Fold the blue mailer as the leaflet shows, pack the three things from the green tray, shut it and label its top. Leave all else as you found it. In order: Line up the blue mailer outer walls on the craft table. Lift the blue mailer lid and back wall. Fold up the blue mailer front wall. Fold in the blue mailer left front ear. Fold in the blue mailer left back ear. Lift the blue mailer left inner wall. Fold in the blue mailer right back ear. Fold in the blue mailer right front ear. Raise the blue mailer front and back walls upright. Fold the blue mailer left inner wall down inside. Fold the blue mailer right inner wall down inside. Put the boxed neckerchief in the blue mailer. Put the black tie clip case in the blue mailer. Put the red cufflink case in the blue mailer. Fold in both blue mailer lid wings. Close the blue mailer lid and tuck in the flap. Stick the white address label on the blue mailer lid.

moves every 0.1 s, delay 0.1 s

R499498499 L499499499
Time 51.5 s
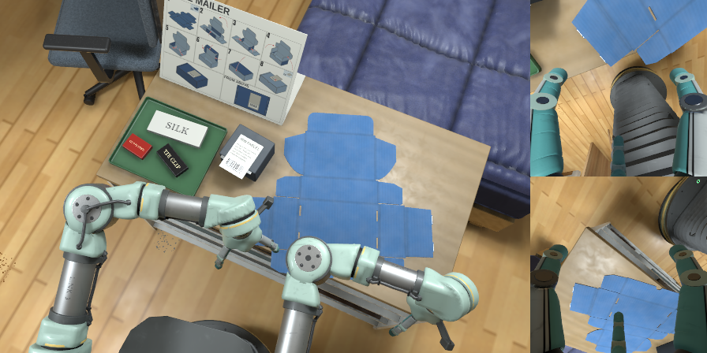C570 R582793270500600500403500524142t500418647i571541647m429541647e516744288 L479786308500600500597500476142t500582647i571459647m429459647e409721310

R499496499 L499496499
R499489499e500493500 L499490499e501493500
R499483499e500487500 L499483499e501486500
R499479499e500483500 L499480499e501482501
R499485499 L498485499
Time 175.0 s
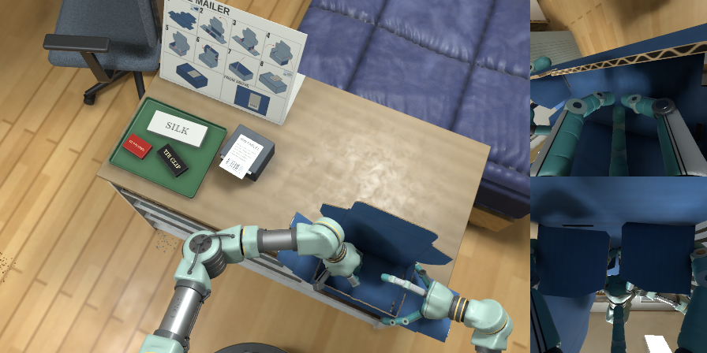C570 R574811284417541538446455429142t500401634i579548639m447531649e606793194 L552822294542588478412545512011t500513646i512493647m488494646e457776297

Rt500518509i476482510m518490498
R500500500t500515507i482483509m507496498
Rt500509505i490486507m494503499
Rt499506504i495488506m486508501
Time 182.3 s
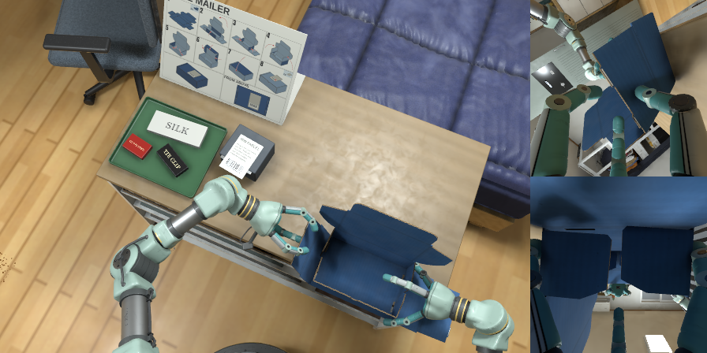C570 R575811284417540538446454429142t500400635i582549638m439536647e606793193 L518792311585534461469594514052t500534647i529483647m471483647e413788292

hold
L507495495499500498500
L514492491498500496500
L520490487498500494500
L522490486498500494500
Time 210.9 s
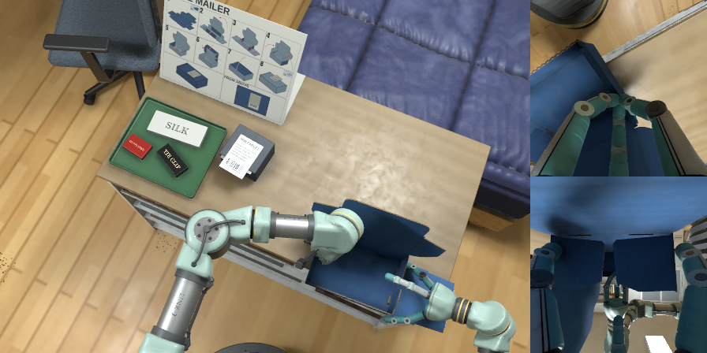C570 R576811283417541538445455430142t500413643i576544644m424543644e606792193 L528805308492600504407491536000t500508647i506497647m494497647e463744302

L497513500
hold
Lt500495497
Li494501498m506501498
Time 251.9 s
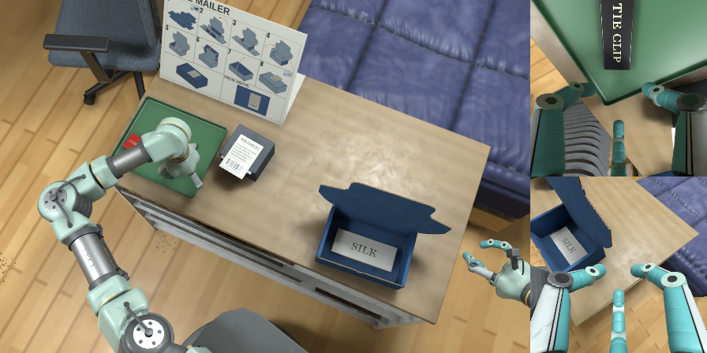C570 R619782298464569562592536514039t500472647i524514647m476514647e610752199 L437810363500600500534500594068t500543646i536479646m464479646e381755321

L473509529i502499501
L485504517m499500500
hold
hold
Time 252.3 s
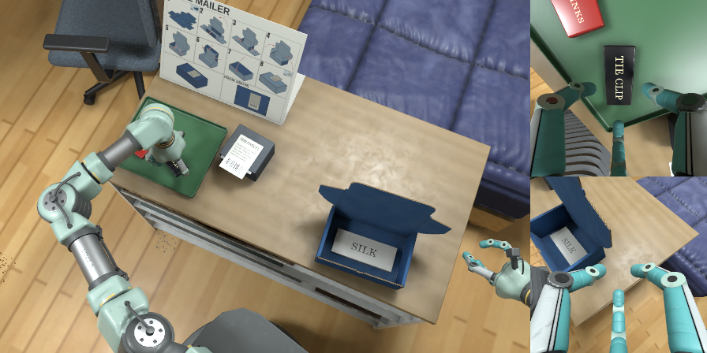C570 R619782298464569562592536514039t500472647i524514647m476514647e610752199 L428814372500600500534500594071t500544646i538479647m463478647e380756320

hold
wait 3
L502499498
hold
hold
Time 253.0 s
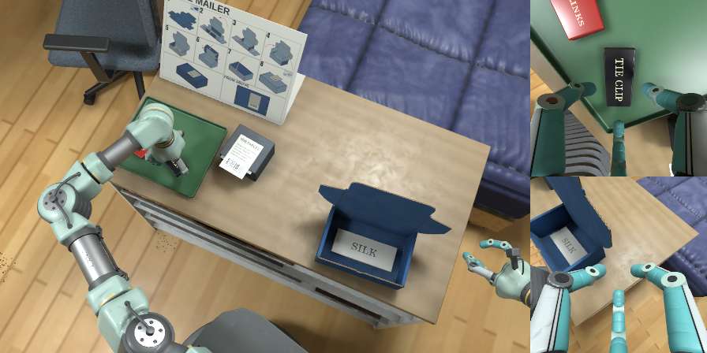C570 R619782298464569562592536514039t500472647i524514647m476514647e610752199 L428814372500600500534500594071t500544646i538479647m463479647e380756320

hold
L500509500
L500519500
L500524500
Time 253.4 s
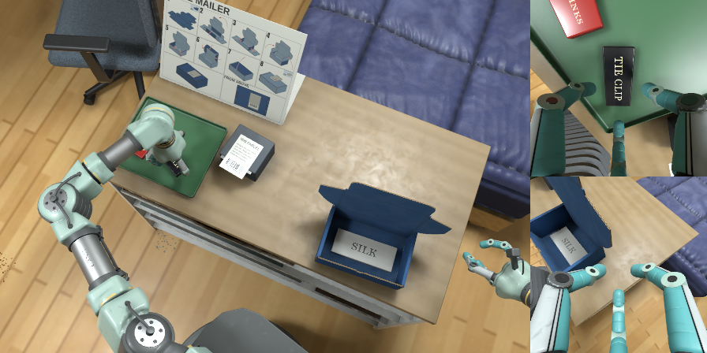C570 R619782298464569562592536514039t500472647i524514647m476514647e610752199 L428814372500600500534500594071t500544646i538479647m463479647e380756320

L500521500
L500512499
L500505499
hold
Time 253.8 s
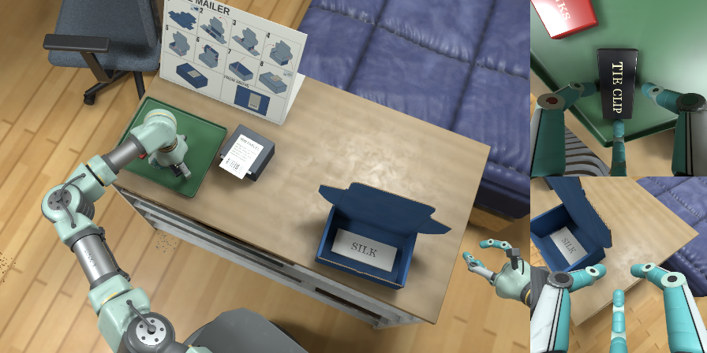C570 R619782298464569562592536514039t500472647i524514647m476514647e610752199 L428822373500600500534500594071t500544646i538479647m463479647e381759320

Lt500496500i496502500m504502500
Li495502500
Lt500495500i495502500m504502500
Lt500495500i495503500m504503500
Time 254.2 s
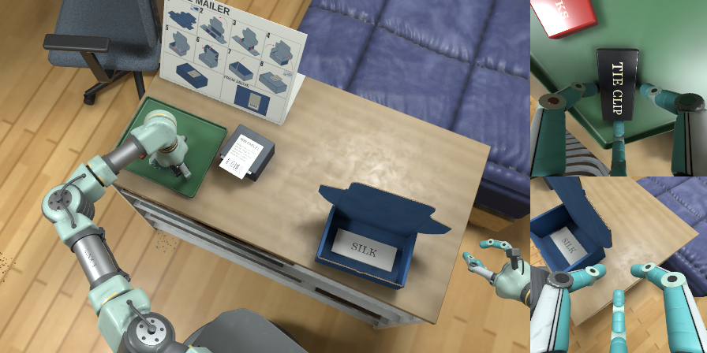C570 R619782298464569562592536514039t500472647i524514647m476514647e610752199 L428822373500600500534500594064t500540646i535480647m466480647e381759320

Lt500495500i495503500m504503500
Lt500495500i495503499m504503500
Lt500496500i495503499m504502500
Lt500496500i495503500m505502500
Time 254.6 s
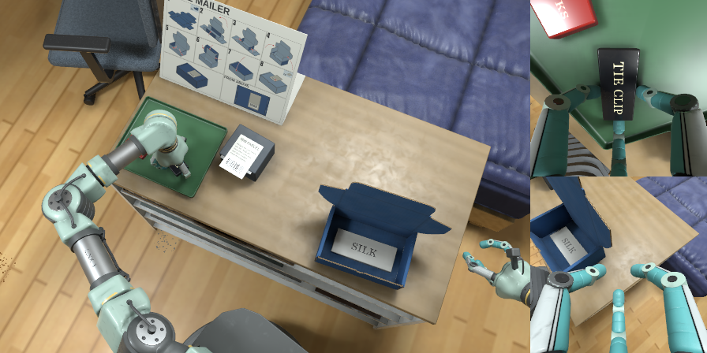C570 R619782298464569562592536514039t500472647i524514647m476514647e610752199 L428822373500600500534500594053t500534647i529483647m470483647e381759320

Lt500498499i497502499m503501499
Lt500495498i492505497m508504497
Lt500491497i487507495m513507495
hold
Lt500491498i488507496
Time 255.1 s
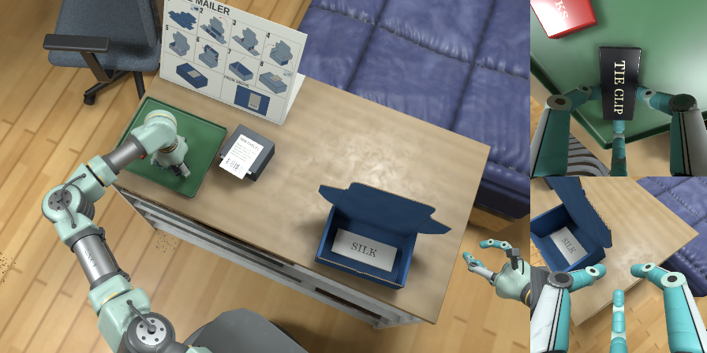C570 R619782298464569562592536514039t500472647i524514647m476514647e610752199 L428822373500600500534500594049t500533646i528484646m472484646e381759320

Lm510506497
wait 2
L500495499
L500489499
L500478499
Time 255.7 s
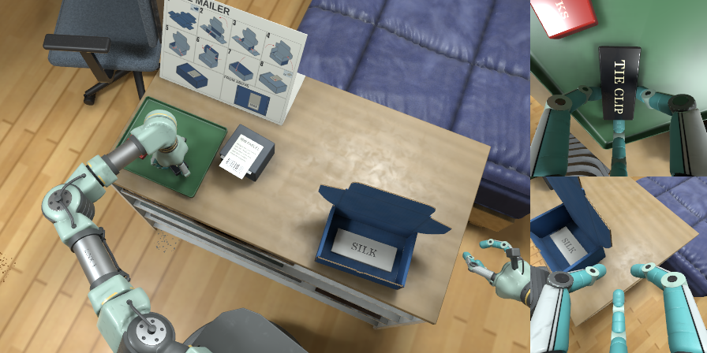C570 R619782298464569562592536514039t500472647i524514647m476514647e610752199 L428822373500600500534500594048t500533646i527484646m472485646e381759320

L500470499
L500475498
L500485498
Lt500491497i490508496
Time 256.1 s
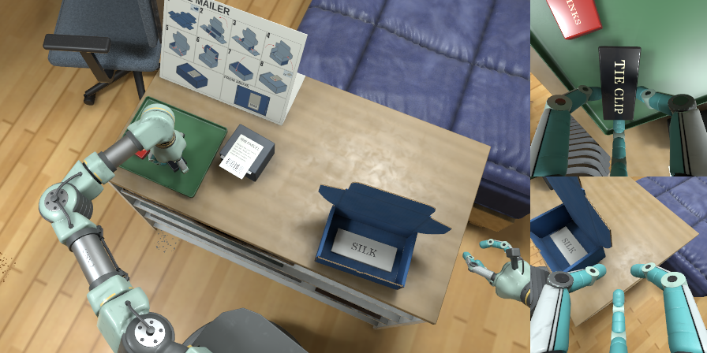C570 R619782298464569562592536514039t500472647i524514647m476514647e610752199 L428814373500600500534500594048t500533646i527484646m472485646e380756320

hold
hold
L517491487500499500500
L534483475500497500500
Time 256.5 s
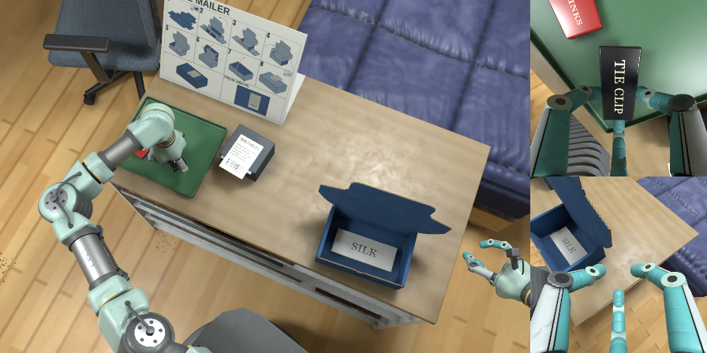C570 R619782298464569562592536514039t500472647i524514647m476514647e610752199 L428814373500600500534500594048t500533646i528484646m472485646e380756320

L550476465500497500500
L554474462500496500500
L556475462500496500500
L556476463500495500500
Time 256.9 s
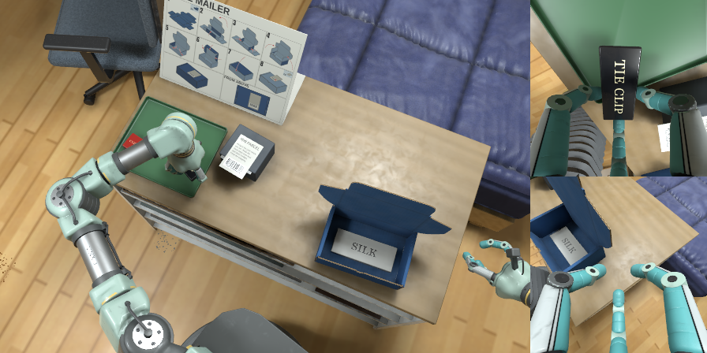C570 R619782298464569562592536514039t500472647i524514647m476514647e610752199 L444807362500600500531500595048t500533646i528484646m472485646e384756323

L557477464500495500500
L558478465500495500500
L559480465499495500500
L560482466499495500500
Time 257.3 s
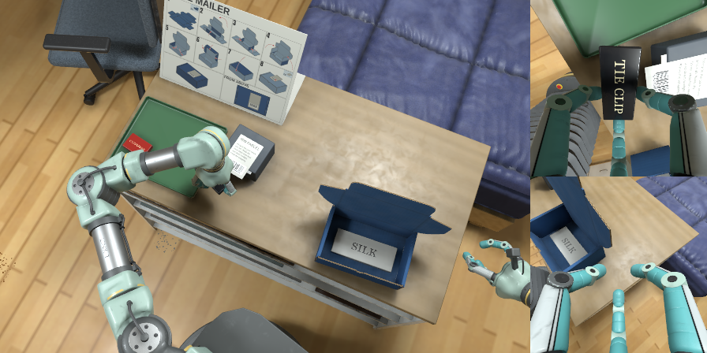C570 R619782298464569562592536514039t500472647i524514647m476514647e610752199 L464799350500600501525499597048t500533646i528484646m472485646e396754329

L560484467500495500500
L561485468500494500500
L562487469500494499500
L563489470500493499500
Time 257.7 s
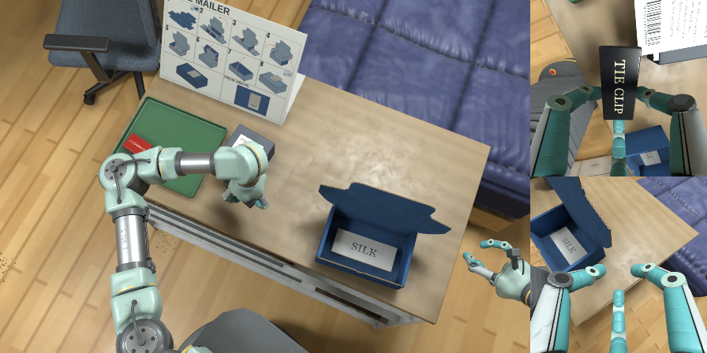C570 R619782298464569562592536514039t500472647i524514647m476514647e610752199 L485794339499600500519500598048t500533646i528484646m472485646e413750336

L563491471500493499500
L564494471500493500500
L564496472500493500500i490509496m509507497
L565499473500493500500
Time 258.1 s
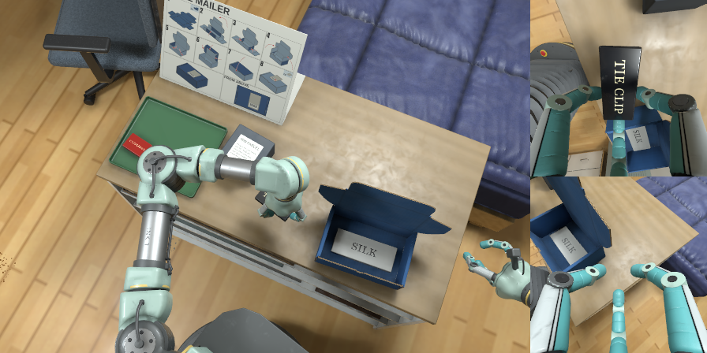C570 R620782298464569562592536514039t500472647i524514647m476514647e610752199 L507792330499600500511500599048t500533646i528484646m472485646e435746338

L564502474500493499500
L564505475500493499500e567506484
L564509476500492499500
L563514477500492499500
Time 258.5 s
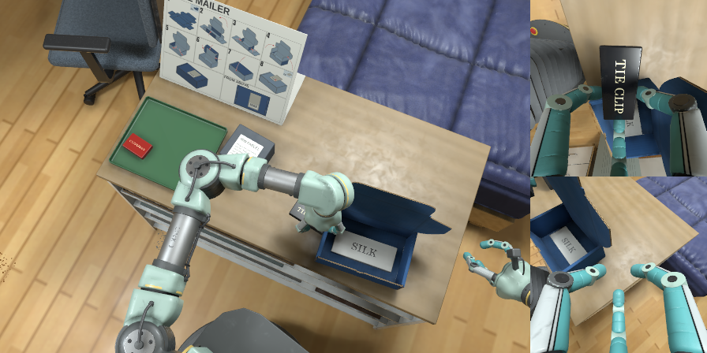C570 R620782298464569562592536514039t500472647i524514647m476514647e610752198 L529793321499600500503500600048t500533646i528485646m472485646e458744335

L561517479500492499500
L557522480500491499500
L552527482501491499500
L547532484501491499500
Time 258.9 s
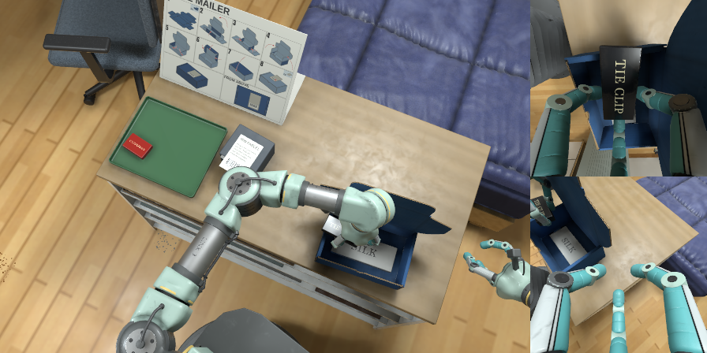C570 R620782298464569562592536514039t500472647i524514647m476514647e610752198 L550800314499600499492501600048t500533646i528485646m472485646e479747327

L539535487501492499500
L529536490500492499500
L517532494
L507525498
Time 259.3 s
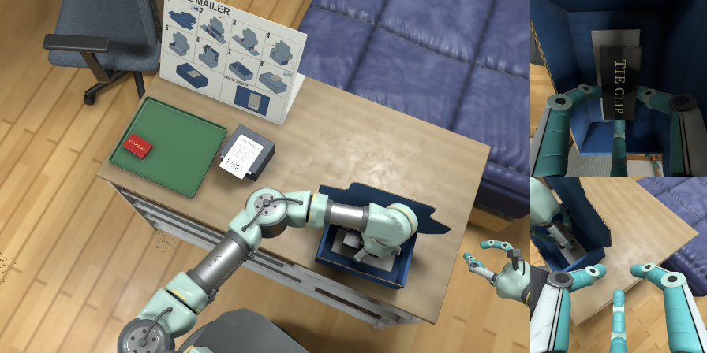C570 R620782298464569562592536514039t500472647i524514647m476514647e610752199 L564812310499600500483500598048t500533646i528485646m472485646e493755317

L501517500
L498511500
hold
hold
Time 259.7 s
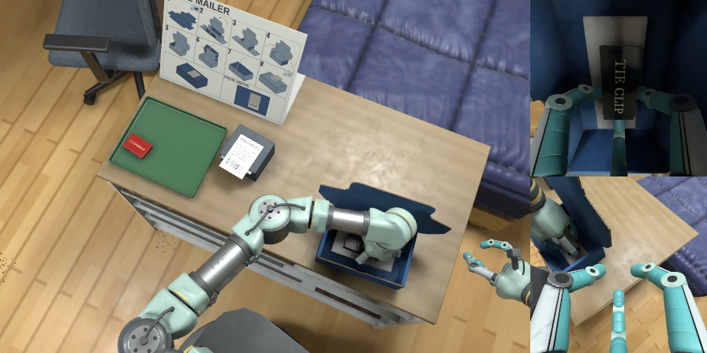C570 R620782298464569562592536514039t500472647i524514647m476514647e610752199 L565818309500600500482500598048t500533646i528485646m472485646e494760314

hold
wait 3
L497499500
hold
hold
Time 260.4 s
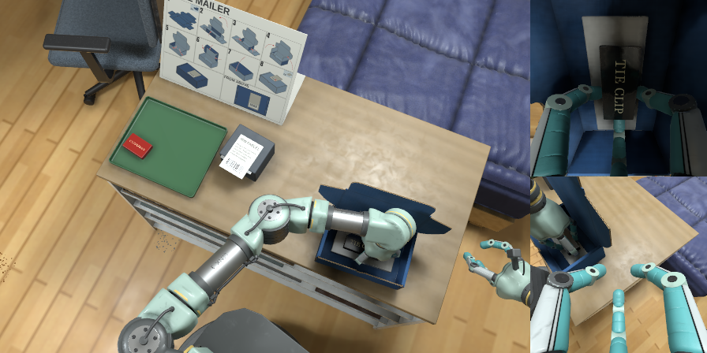C570 R620782298464569562592536514039t500472647i524514647m476514647e610752199 L565819309500600500482500598048t500533646i528485646m472485646e494760314

hold
Lt500491497i492506497m506505498
Lt500497499i497502499m502502499
Lt500501500i501500500m499500500
Lt500502500i502499500m498499500
Lt500503500i503499500m498499500
Lt500504500i503498500m497498500
hold
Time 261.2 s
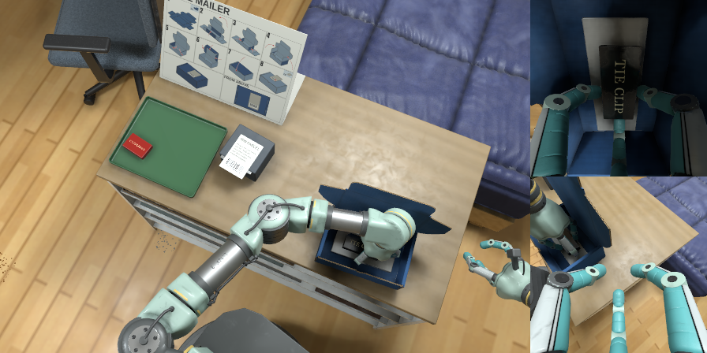C570 R620782298464569562592536514039t500472647i524514647m476514647e610752199 L565819310500600500482500598053t500536646i530483646m470484646e494760315

Lt500501500i503498500m497498500
L498497500m498498500
L498485500t500501500
L497472500i501499500m499498500
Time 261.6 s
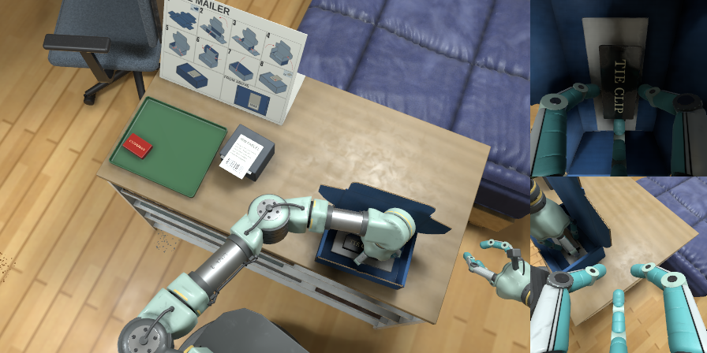C570 R620782298464569562592536514039t500472647i524514647m476514647e610752199 L565819310500600500482500598060t500538646i533481646m467482646e494760315

L487465500
L473467501t500501500i501499500m498499500
L458472505
L448474508t500502500i502499500
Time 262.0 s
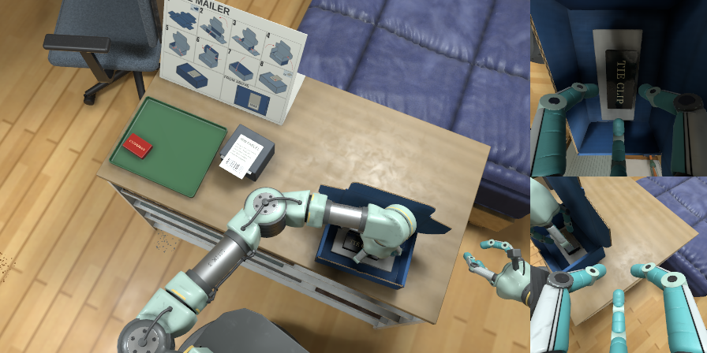C570 R620782298464569563592536514039t500472647i524514647m476514647e610752199 L560808310500600500482500598063t500540646i534480646m466480646e488753321

L441476512500501500500i501499500
L438479515500502501500i501499500m499499500
L436482518i501499500e445491526
L436485520499502501500t500501500m498499500
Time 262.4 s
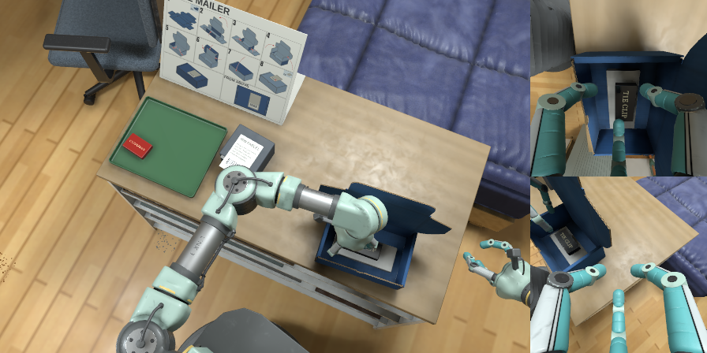C570 R620782298464569562592536514039t500472647i524514647m476514647e610752199 L543801313501600501483500598066t500541646i535480646m465480646e474748329

L435488523499502500500i501499500
L435490525499503500500t500502500i502499500
L435492526500503501500
L436494527500503501500m499499500
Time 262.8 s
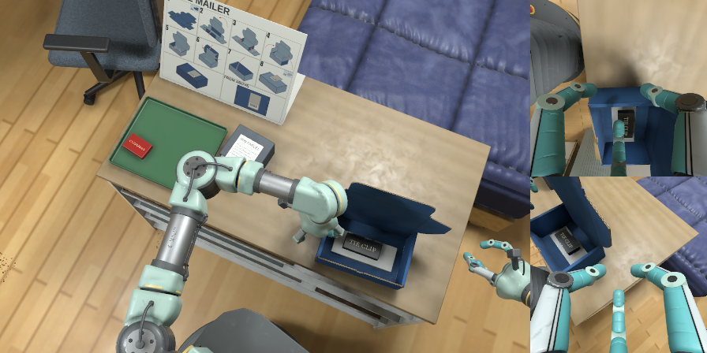C570 R620782298464569562592536514039t500472647i524514647m476514647e610752199 L522797321501600500485500599069t500542646i536479646m463479646e453746337

L437496527500504501500
L438498528500504500500t500501500i501499500m498499500e438508500
L438500529500504500500e439511496
L438501530500504501500t500502501
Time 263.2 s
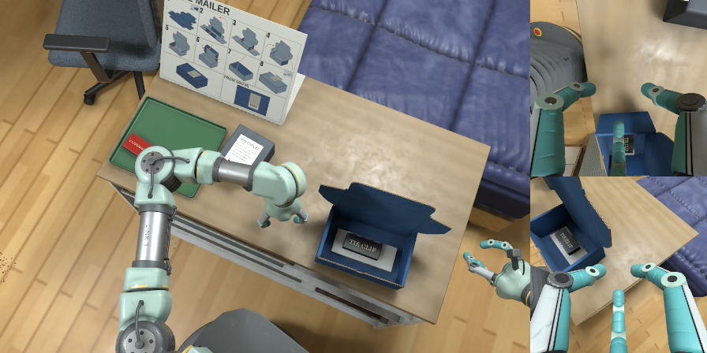C570 R620782298464569562592536514039t500472647i524514647m476514647e610752199 L500796330500600500489500599071t500543646i538478646m462478646e431746338

L438502531500504501500
L438504530500504501500t500501500i501500500
L439505531500504500500m499499501
L439505531500504500500
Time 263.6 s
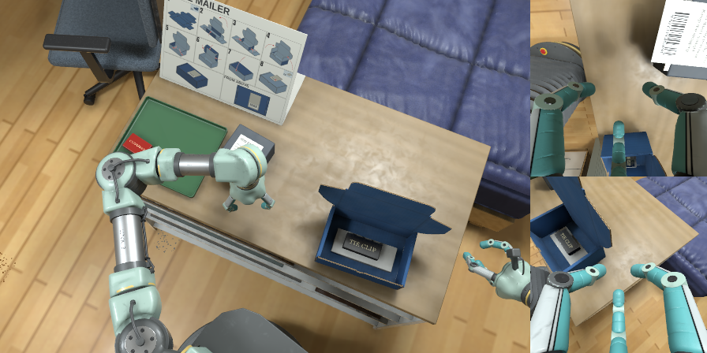C570 R619782298464569562592536514039t500472647i524514647m476514647e610751198 L479797340500600500494500600073t500545647i538478646m461478646e410749335

L439506531500503500500i501499500
L440506531501503500500
L440507532501503500500
L441508532501504500500
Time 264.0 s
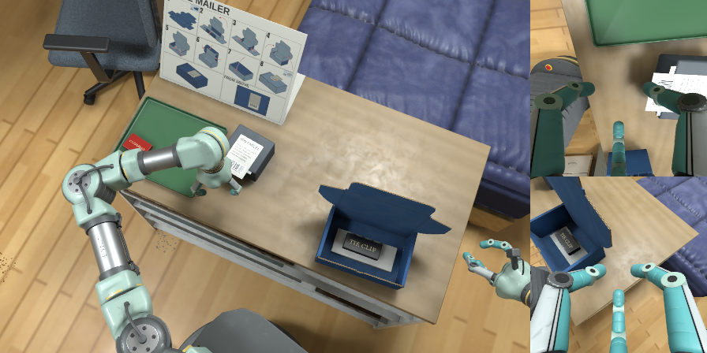C570 R619782298464569562592536514039t500472647i524514647m476514647e610751199 L459799351500600500498500600075t500545646i539477646m460477647e393750328

L441510532500504501500
L442510532
L442511533500503501500
L442511533501503500500
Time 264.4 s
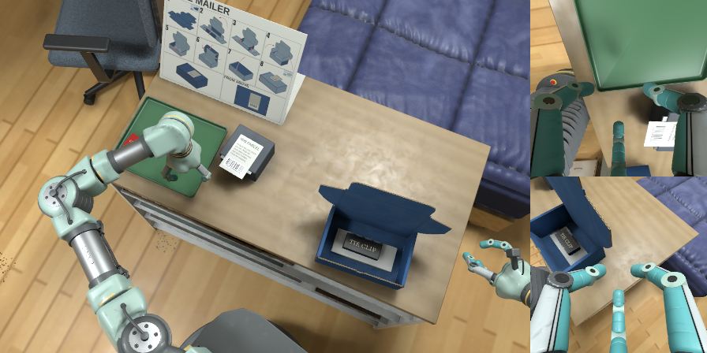C570 R619782298464569562592536514039t500472647i524514647m476514647e610751199 L436803364500600499502501600075t500545646i539477646m460477647e380750320

L442513533
L442513534501502500500
L443514534
L445514534501502500500
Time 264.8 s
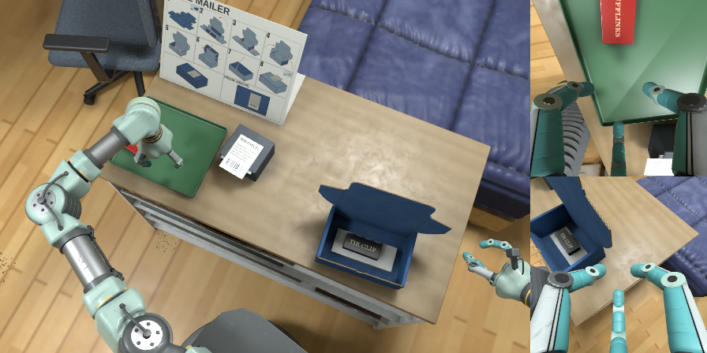C570 R619782298464569562592536514039t500472647i524514647m476514647e610751199 L416808376500600500505500600075t500545646i539477646m460477647e376750318

L452514530
L461511524501502501500
L476507515
hold
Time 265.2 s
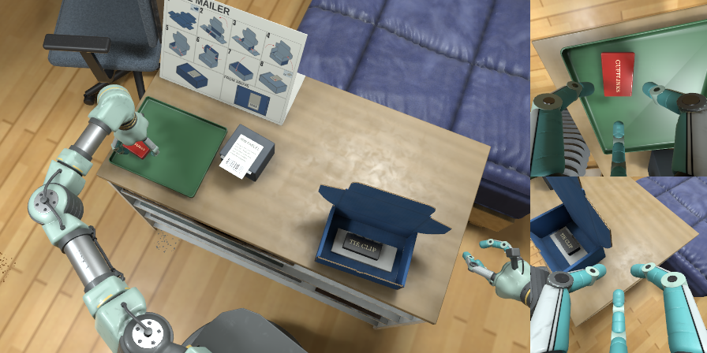C570 R619782298464569562592536514039t500472647i524514647m476514647e610751199 L402813385501600500507500600075t500545646i539477646m460477647e377752318

hold
hold
L500498498500500500500
hold
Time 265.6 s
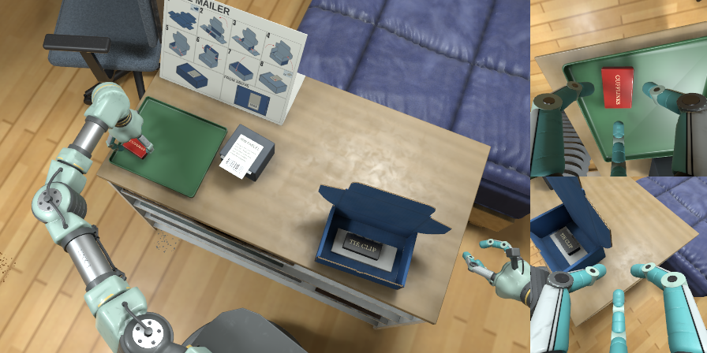C570 R619782298464569562592536514039t500472647i524514647m476514647e610751199 L399814387500600500507500600075t500545646i539477646m460477647e378752319

hold
L500509499
L500519499
L500524499
